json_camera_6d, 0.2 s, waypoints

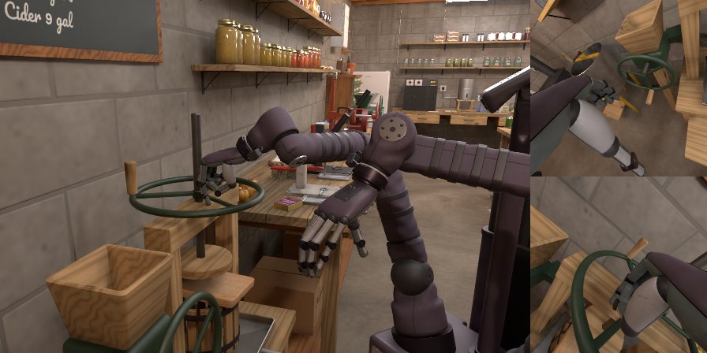R -137 59 1004, -27 92 29, -94 -31 11, 0, tips 22 46 89, 15 43 141, 7 35 80, -9 32 70, -22 31 63. L 130 153 760, 0 97 24, 89 -11 44, 114, tips 15 24 137, 21 -109 141, 4 -109 141, -13 -110 136, -28 -111 118. Camera 776, 0 -97 -24
{"right": {"position": [-0.137, 0.059, 1.004], "rotation": [-0.192, 0.240, -0.952, -0.943, -0.314, 0.111], "gripper": 0.000, "thumb": [0.022, 0.046, 0.089], "index": [0.015, 0.043, 0.141], "middle": [0.007, 0.035, 0.080], "ring": [-0.009, 0.032, 0.070], "little": [-0.022, 0.031, 0.063]}, "left": {"position": [0.130, 0.153, 0.760], "rotation": [-0.458, -0.218, 0.862, 0.889, -0.111, 0.444], "gripper": 0.114, "thumb": [0.015, 0.024, 0.137], "index": [0.021, -0.109, 0.141], "middle": [0.004, -0.109, 0.141], "ring": [-0.013, -0.110, 0.136], "little": [-0.028, -0.111, 0.118]}}

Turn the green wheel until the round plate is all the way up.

{"right": {"position": [-0.108, 0.071, 1.026], "rotation": [-0.134, 0.236, -0.963, -0.956, -0.288, 0.063], "gripper": 0.000, "thumb": [0.022, 0.047, 0.090], "index": [0.015, 0.043, 0.141], "middle": [0.007, 0.035, 0.080], "ring": [-0.008, 0.032, 0.070], "little": [-0.023, 0.032, 0.064]}, "left": {"position": [0.130, 0.153, 0.760], "rotation": [-0.458, -0.218, 0.862, 0.889, -0.110, 0.445], "gripper": 0.114, "thumb": [0.015, 0.024, 0.137], "index": [0.021, -0.109, 0.141], "middle": [0.004, -0.109, 0.141], "ring": [-0.013, -0.110, 0.136], "little": [-0.028, -0.111, 0.118]}}
